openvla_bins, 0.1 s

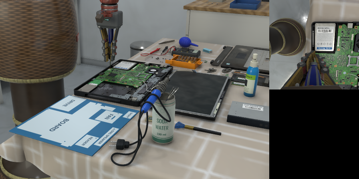R -97 -133 1329, -1 92 39, 94 14 -31, 11. Base. Camera 457, 1 -92 -39

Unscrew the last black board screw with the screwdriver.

128 128 128 129 165 143 3 128 128 128
